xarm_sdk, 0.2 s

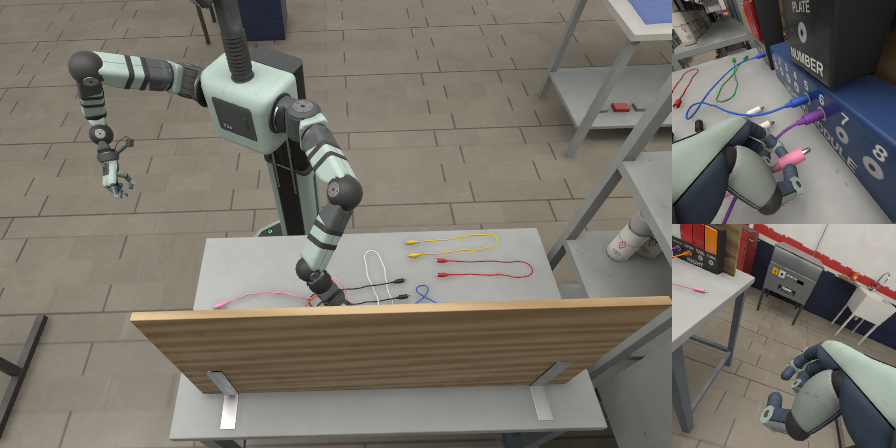R 403 -289 154, -11 41 -91, 97 26 0, 10, tips 14 24 91, 15 55 92, 5 37 63, -9 34 56. L 457 572 32, 53 24 -82, 54 -84 10, 2, tips 15 -28 90, 15 -48 92, 5 -38 53, -8 -37 47. Base. Camera 883 791 1247, -51 -30 -81, -48 88 -3
right.set_servo_cartesian([403.4, -288.5, 154.3, -180.0, -25.0, 105.1])
right.set_gripper_position(103)
right.move_thumb(14.4, 23.5, 90.8)
right.move_index(14.8, 55.1, 91.7)
right.move_middle(5.3, 36.6, 62.6)
right.move_ring(-8.5, 33.9, 55.9)
left.set_servo_cartesian([456.5, 572.0, 32.5, 172.9, -34.6, 36.7])
left.set_gripper_position(20)
left.move_thumb(14.5, -28.4, 89.9)
left.move_index(15.4, -48.1, 91.5)
left.move_middle(5.5, -37.8, 52.7)
left.move_ring(-8.5, -36.8, 46.9)
base.move(0.0, 0.0, 0.0)

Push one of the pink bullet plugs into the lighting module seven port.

right.set_servo_cartesian([403.3, -288.7, 154.3, -180.0, -25.1, 105.1])
right.set_gripper_position(105)
right.move_thumb(14.4, 22.9, 90.4)
right.move_index(14.8, 55.3, 91.8)
right.move_middle(5.3, 36.4, 63.1)
right.move_ring(-8.5, 33.8, 56.3)
left.set_servo_cartesian([456.0, 571.8, 33.2, 172.9, -34.6, 36.6])
left.set_gripper_position(0)
left.move_thumb(15.5, -37.4, 85.9)
left.move_index(17.4, -38.1, 86.5)
left.move_middle(5.5, -37.8, 51.7)
left.move_ring(-8.5, -36.8, 45.9)
base.move(0.0, 0.2, 0.0)
